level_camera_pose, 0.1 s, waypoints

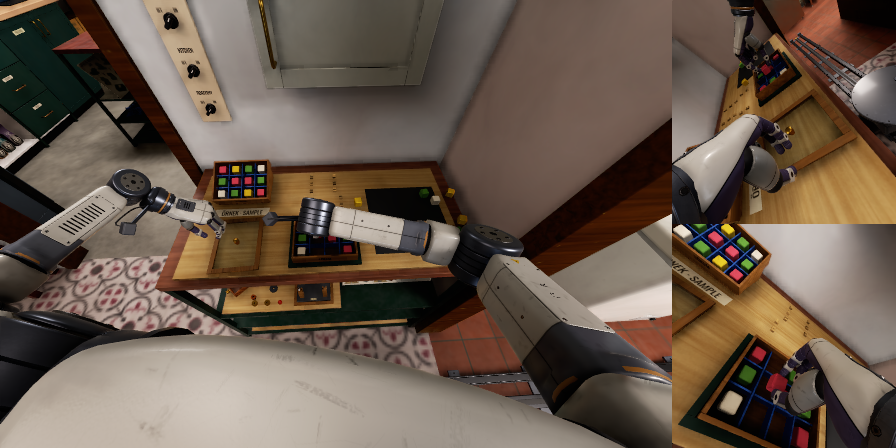R -59 560 380, 0 100 -1, -3 1 100, 11, tips 15 28 125, 15 65 125, 7 43 68, -10 41 60, -22 41 55. L -378 574 373, 0 100 0, -99 0 -12, 25, tips 14 -27 124, 24 -67 125, 7 -67 126, -10 -40 66, -21 -39 60. Base. Camera 644, 0 81 58, 100 0 0
R485640345500600499497501600011t500500500i500500500m500500500r500500500l500500500 L405644343500600500401500488025t500500500i500500500m500500500r500500500l500500500 B500500500

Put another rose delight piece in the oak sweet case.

R485646345500600499495501600000t501506499i501495499r500499500 L406643343500600500401500488026i500499500r500500499 B500499500
